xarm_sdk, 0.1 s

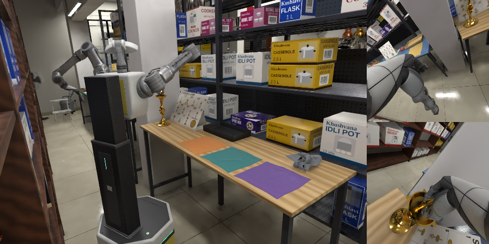R 571 128 278, 0 0 -100, 20 98 0, 18, tips 16 32 134, 26 66 135, 7 67 135, -12 47 60. L 100 652 270, 0 0 -100, -100 0 0, 104, tips 9 10 133, 25 -112 135, 7 -113 135, -11 -113 131. Base. Camera -986 -1153 597, 79 54 -28, 55 -83 -6
right.set_servo_cartesian([570.9, 127.9, 278.1, -179.8, 0.1, 168.3])
right.set_gripper_position(151)
right.move_thumb(15.5, 32.0, 134.0)
right.move_index(26.0, 66.1, 135.5)
right.move_middle(7.1, 67.3, 134.7)
right.move_ring(-11.6, 47.0, 60.1)
left.set_servo_cartesian([99.6, 651.6, 269.9, 179.9, -0.1, -90.0])
left.set_gripper_position(850)
left.move_thumb(8.8, 9.9, 133.1)
left.move_index(24.9, -112.5, 134.8)
left.move_middle(6.5, -112.5, 135.3)
left.move_ring(-11.3, -113.2, 131.3)
base.move(0.0, 0.0, 0.0)

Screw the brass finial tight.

right.set_servo_cartesian([571.3, 128.1, 278.4, -179.7, 0.0, 155.8])
right.set_gripper_position(28)
right.move_thumb(15.5, 51.0, 128.0)
right.move_index(24.2, 57.9, 132.5)
right.move_middle(7.1, 62.3, 132.7)
right.move_ring(-11.6, 47.1, 60.1)
left.set_servo_cartesian([99.8, 651.9, 269.5, 179.9, -0.2, -90.0])
base.move(0.1, 0.2, 0.0)
